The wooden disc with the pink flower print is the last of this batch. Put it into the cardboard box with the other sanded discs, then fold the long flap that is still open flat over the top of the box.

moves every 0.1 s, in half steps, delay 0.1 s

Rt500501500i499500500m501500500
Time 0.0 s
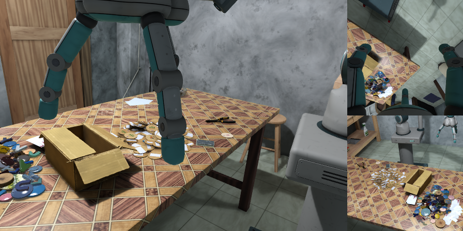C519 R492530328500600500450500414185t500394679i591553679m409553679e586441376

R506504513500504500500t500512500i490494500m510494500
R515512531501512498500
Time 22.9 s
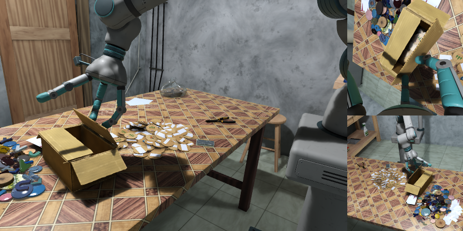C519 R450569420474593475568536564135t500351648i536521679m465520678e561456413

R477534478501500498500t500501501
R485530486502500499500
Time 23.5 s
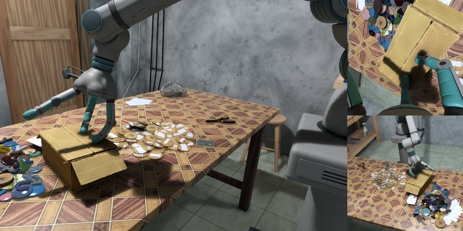C519 R445577416475594476568534565133t500353650i535520679m465520678e555463410

Rt500501500i501501501m499500501
Rt500502502i502501501
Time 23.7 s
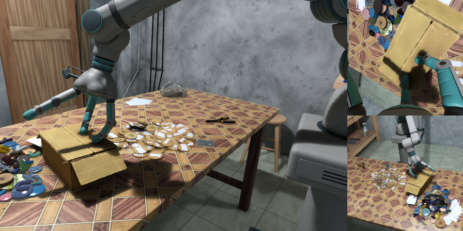C519 R445577416475594477568534565132t500354652i535520679m465520678e555463410

R500494500t500498499i501500501m500500501
R502478499t500497498i500500499m500500499
R509456502t500507506i508505499m491505499
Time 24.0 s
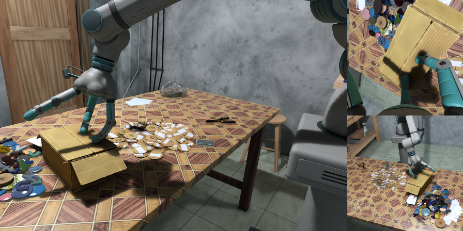C519 R445577416475594476568534565133t500353651i536520679m464520679e555463410

R522440504t500522519i529517500m470517500
R533434507t500530522i549528500m451529500
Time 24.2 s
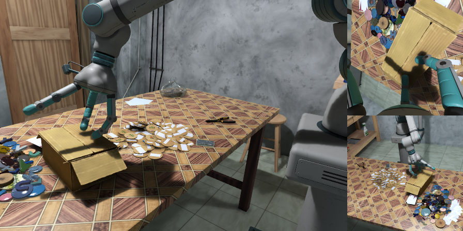C519 R446572416475594476568534565134t500354652i536521678m463521678e557461410

R538436510t500527518i542525501m457525501
R534448509t500518510i528516499m473516499
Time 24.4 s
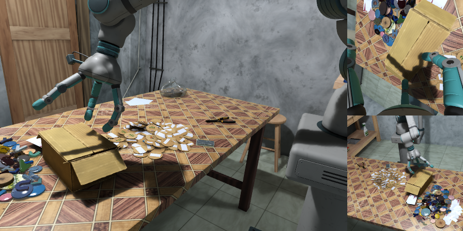C519 R449565417475594476568535565161t500372668i561535681m438536681e562455410

R525464505t500510505i513508498m487507498
R515480502t500506503m495503499
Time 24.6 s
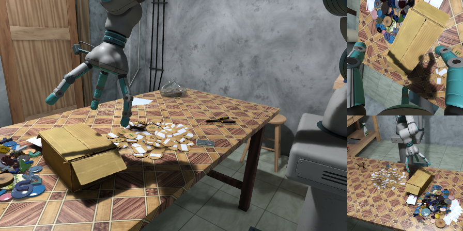C519 R453559418474594476568535565185t500387676i586550680m413550680e566451410

Rt500504501
Rt500503501
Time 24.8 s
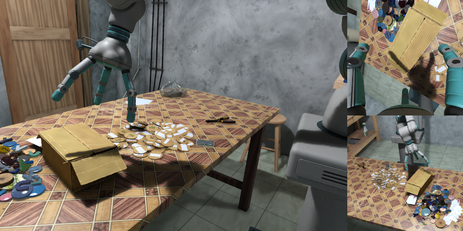C519 R455556418475594476568535565185t500391678i590552679m409553679e568449410

Ri501500500
hold
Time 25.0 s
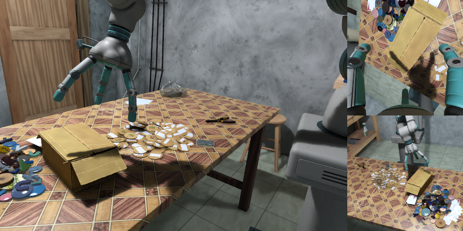C519 R455556418475594476568534565185t500394679i591553679m408553679e568449410

hold
hold
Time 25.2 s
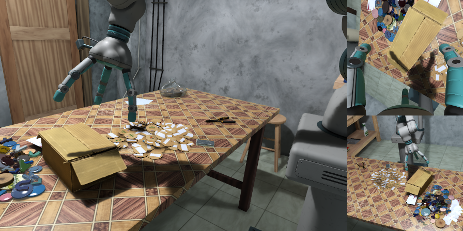C519 R455556418475594476568534565185t500394679i592553679m408553679e568449410

hold
hold
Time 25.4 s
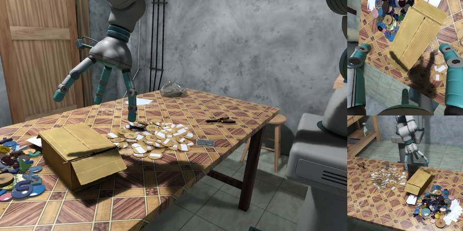C519 R455556418475594476568534565185t500394679i592553679m408553679e568449410

hold
hold
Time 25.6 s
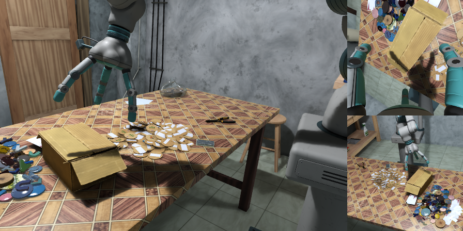C519 R455556418475594476568534565185t500394679i592553679m408553679e568449410

done
